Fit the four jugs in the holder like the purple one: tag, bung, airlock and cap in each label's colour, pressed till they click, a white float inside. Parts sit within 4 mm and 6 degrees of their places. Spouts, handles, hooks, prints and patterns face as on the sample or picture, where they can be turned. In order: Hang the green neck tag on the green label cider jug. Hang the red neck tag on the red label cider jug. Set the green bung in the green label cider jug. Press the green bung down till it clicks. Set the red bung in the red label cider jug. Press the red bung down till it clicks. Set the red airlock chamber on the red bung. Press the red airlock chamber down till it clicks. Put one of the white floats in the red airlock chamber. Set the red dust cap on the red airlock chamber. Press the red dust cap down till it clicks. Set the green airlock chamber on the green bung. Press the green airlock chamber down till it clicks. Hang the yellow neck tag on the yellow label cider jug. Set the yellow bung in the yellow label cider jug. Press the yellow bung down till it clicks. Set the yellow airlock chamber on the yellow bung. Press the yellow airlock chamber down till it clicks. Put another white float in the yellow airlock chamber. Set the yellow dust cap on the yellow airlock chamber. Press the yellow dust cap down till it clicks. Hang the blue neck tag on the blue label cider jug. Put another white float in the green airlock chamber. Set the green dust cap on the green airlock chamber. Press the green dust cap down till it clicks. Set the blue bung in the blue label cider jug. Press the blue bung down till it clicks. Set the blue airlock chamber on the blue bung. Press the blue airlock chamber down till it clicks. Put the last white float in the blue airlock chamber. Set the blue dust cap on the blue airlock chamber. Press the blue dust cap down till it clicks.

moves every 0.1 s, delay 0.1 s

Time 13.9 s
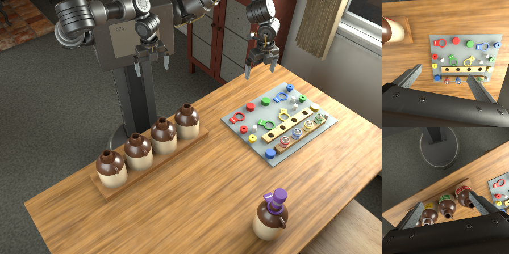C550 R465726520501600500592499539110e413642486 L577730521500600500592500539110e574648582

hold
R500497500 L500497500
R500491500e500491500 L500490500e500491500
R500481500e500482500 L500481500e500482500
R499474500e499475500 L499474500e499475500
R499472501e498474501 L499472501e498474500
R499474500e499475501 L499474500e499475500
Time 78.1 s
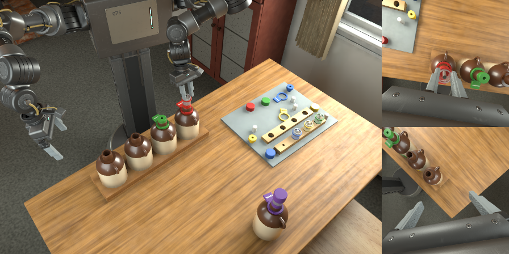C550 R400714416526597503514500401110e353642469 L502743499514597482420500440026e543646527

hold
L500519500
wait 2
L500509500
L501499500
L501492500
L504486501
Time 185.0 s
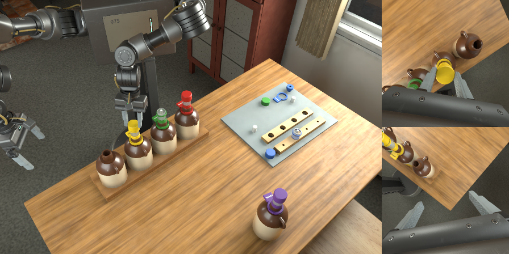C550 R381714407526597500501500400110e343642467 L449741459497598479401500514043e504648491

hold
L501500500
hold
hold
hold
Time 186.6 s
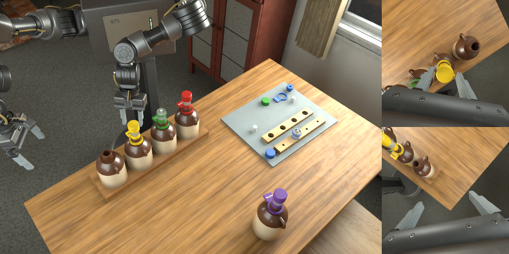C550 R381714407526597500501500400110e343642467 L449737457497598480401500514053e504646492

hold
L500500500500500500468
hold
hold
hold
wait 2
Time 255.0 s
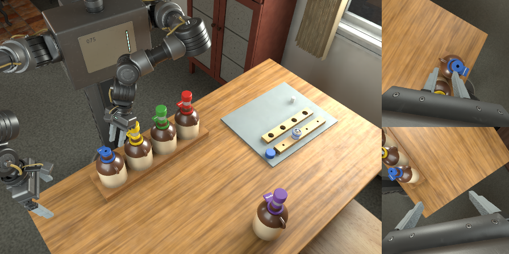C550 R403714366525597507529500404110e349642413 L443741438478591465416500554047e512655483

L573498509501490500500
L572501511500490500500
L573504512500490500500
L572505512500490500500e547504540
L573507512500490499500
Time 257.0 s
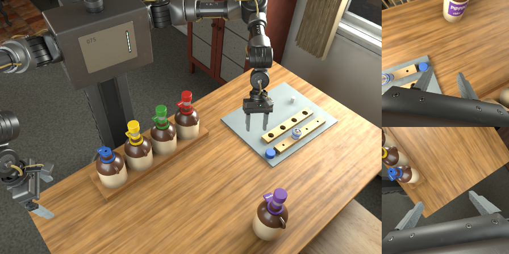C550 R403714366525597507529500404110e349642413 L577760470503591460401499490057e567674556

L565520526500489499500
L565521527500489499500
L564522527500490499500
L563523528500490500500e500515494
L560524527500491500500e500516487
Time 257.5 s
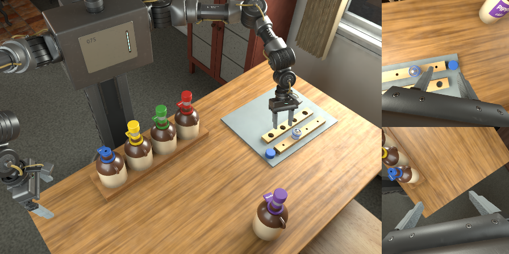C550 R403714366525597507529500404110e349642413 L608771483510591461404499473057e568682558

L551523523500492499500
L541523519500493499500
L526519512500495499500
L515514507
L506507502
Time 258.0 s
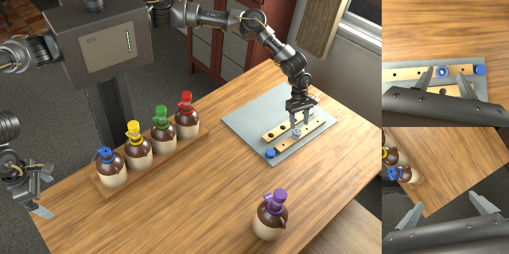C550 R404714366525597507529500404110e349642413 L626780492514591462407500464057e567690551

L501503501
hold
L499500500500499500500
hold
hold
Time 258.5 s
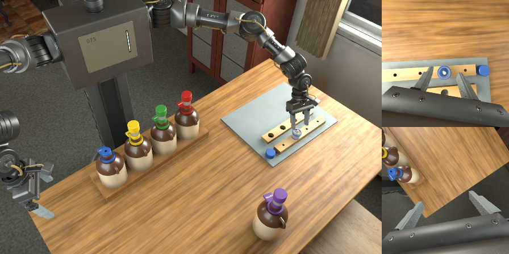C550 R403714366525597507529500404110e349642413 L626781492515591462407500463057e567691551

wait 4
L499500500
hold
hold
hold
L500503500
L499508500
L499515501
L500521501
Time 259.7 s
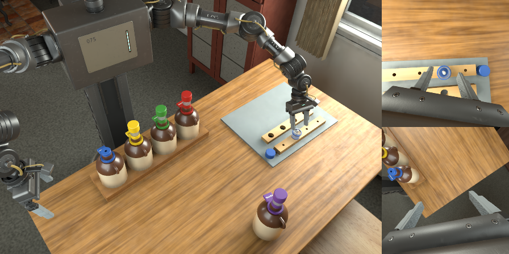C550 R403714366525597507529500404110e349642413 L626783492515591462407500463057e567693550

L500523501
L500522500
L500516499
L500510500
hold
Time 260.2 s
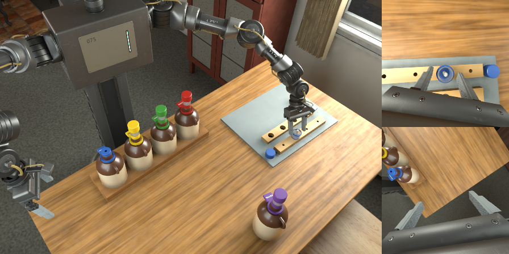C550 R404714366525597507529500404110e349642413 L626793492515591462407500463057e565700547

hold
L500500500
hold
hold
L500500500500500500479
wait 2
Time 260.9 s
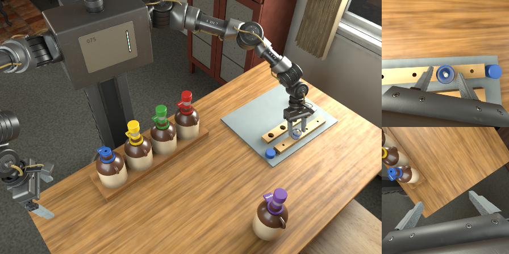C550 R403714366525597507529500404110e349642413 L626793492515591462407500463056e565700547

hold
hold
hold
L499495500500500500494
L499488500
L497479499500501500500
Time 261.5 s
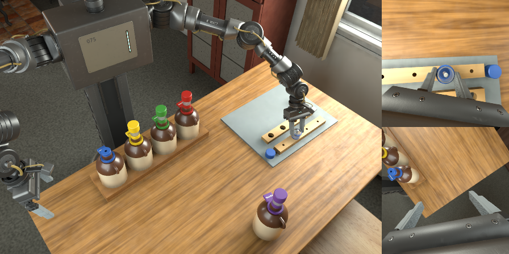C550 R404714366525597507529500404110e349642413 L626792492515591462407500463041e566699548

L492473496500502500500
L479470490500504500500
L462470482500506500500
L448472476500508500500
L440474473500509501500
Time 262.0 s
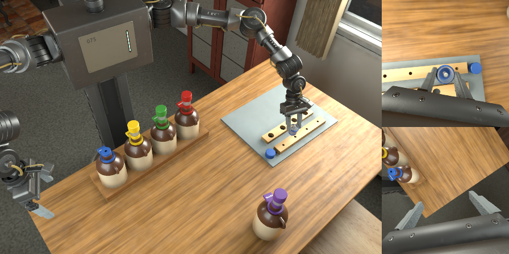C550 R404714366525597507529500404110e349642413 L614779486513591461405501470041e568687556

L438476473500510501500
L437478473500510501500e500482502
L437480475500511501500e499483496
L436481475500510501500
L435480475500510500500
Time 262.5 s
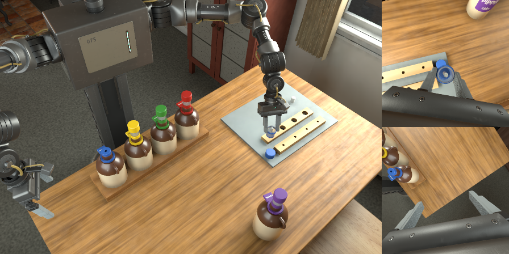C550 R403714366525597507529500404110e349642413 L584768473506591460401500486041e568679557

L435481476500510500500
L435481477500511500500
L434483478500510501500e495486476
L434482479500510501500
L434483480500510501500
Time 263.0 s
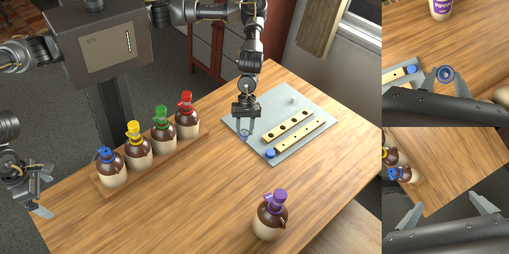C550 R404714366525597507529500404110e349642413 L553759462499591459400500502041e566673547

L433483480500510500500
L433484481500510500500
L433484482500510500500e483485459
L432485483500510501500e480482458
L433485484500510501500e476483456
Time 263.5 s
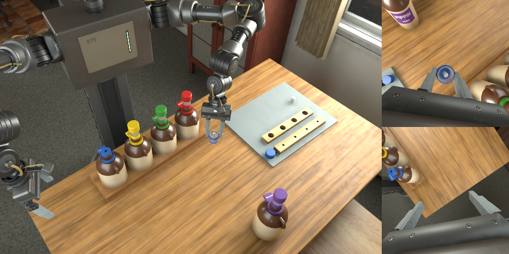C550 R404714366525597507529500404110e349642413 L521752453492591460402500519041e559666528

L432485484500510500500
L432485485500510500500
L431486486500510500500
L431486487500511500500
L431487488500510500500e458486458
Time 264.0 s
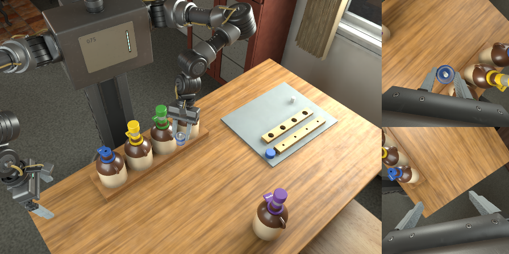C550 R403714366525597507529500404110e349642413 L488745446486591462406500535041e544660506

L431487489500510501500e455486461
L430488490500510501500
L431488490500510500500
L430489490500510500500
L431491491500510500500
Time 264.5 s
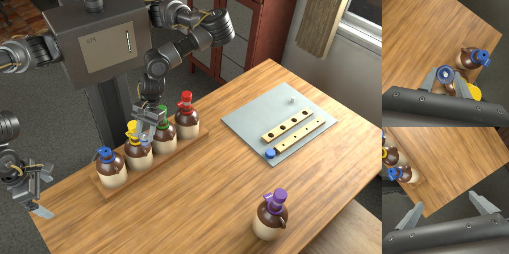C550 R403714366525597507529500404110e349642413 L455739441480591465413500550041e521654489

L431493493500510501500
L437495494499509501500e448497479
L446498496499507501500
L461502497500505500500
L476505498500503500500
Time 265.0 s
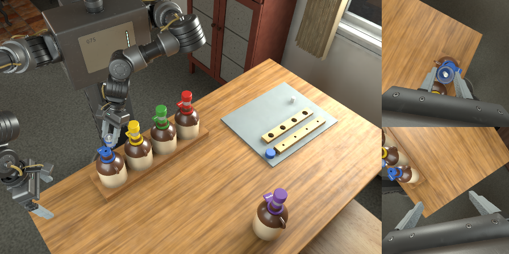C550 R403714366525597507529500404110e349642413 L427738438475591468421500561041e499653479

L488506499500502500500
hold
hold
hold
hold
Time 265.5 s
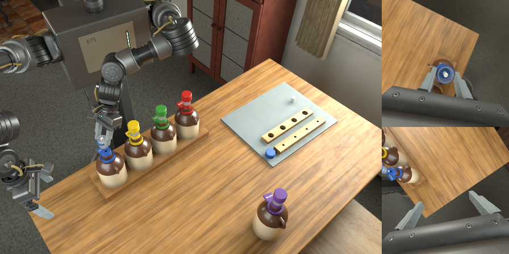C550 R403714366525597507529500404110e349642413 L424739437474591468422500562041e496655478

hold
L500502500
L500504501499500500500
L500505501
L500505501
L500506500
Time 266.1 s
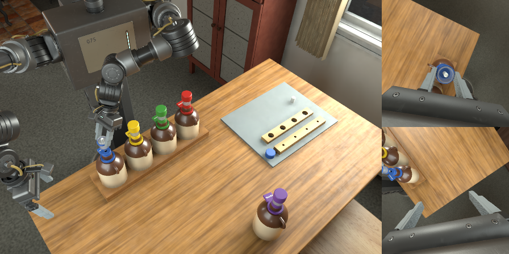C550 R403714366525597507529500404110e349642413 L423741438475591467422500562041e496656477

L500507500
L500506500
L500506500
L500506501
L500507501
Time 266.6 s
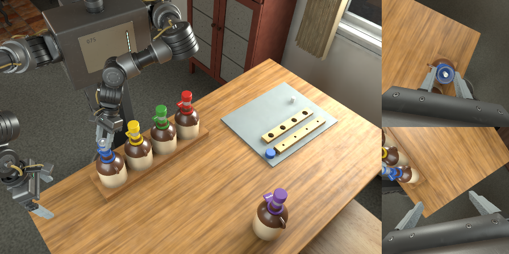C550 R403714366525597507529500404110e349642413 L423744437475591467422500562041e496658477

L500506501
L500506500
L500505500
L500504500
L500502500
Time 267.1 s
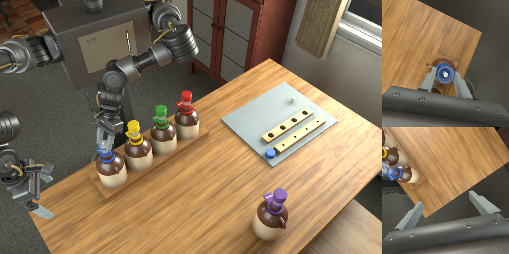C550 R403714366525597507529500404110e349642413 L423747438475591468422500562041e496660476

hold
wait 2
L500501500500500500511
hold
hold
L500500500
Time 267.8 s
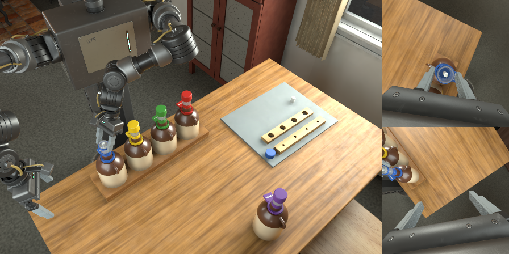C550 R403714366525597507529500404110e349642413 L423747438475591468422500562052e496660476

hold
L500494501
L500485501
L499481498
L497484496
L497491495
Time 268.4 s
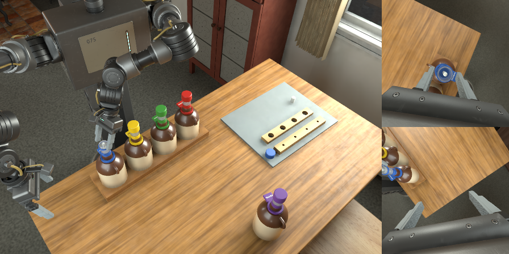C550 R403714366525597507529500404110e349642413 L423742437475591467422500562052e495657477

hold
hold
L500500500500500500474
hold
hold
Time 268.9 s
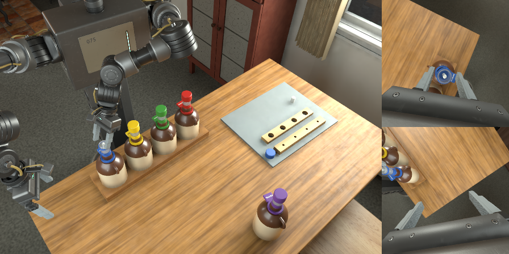C550 R403714366525597507529500404110e349642413 L422741436475591468422500562043e495656477

hold
hold
L500502501
L500504501
L500508501
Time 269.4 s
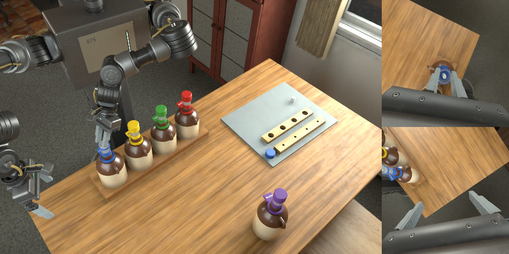C550 R403714366525597507529500404110e349642413 L422741436475591468422500562026e495657477

L500512500
L500514500
L501517500
L500519500
L500521500
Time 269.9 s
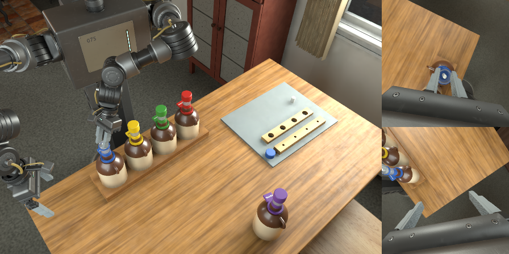C550 R403714367525597507529500404110e349642413 L422742436474590466422501562026e496658476

hold
hold
L500510500
L500499500
L501491500502500499500
L505483501e502483506
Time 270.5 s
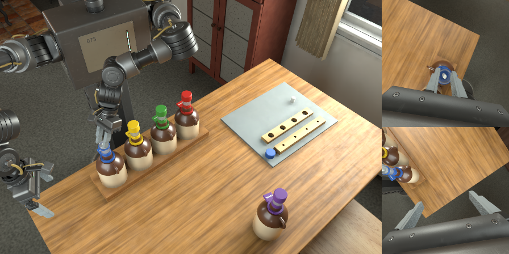C550 R403715366525597507529500404110e349642413 L422742436474591467422500562026e495657477

L521479505501497500500e517480511
L540481509501494499508
L558488512501492499500
L568496513501491499500
L572502514502490499500
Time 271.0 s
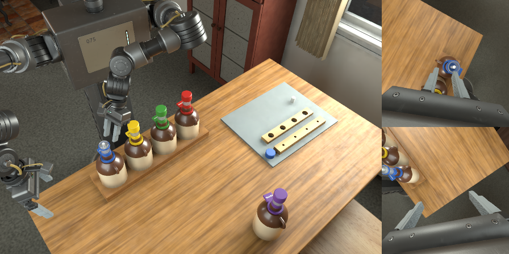C550 R403714367525597507529500404110e349642413 L438734439478591466417500556034e511650485

L572505517502489499500
L571507519502489499500e552503533
L570508520502490499500e551504537
L569510520502490499500e548506539
L569511521502490499500e546508542
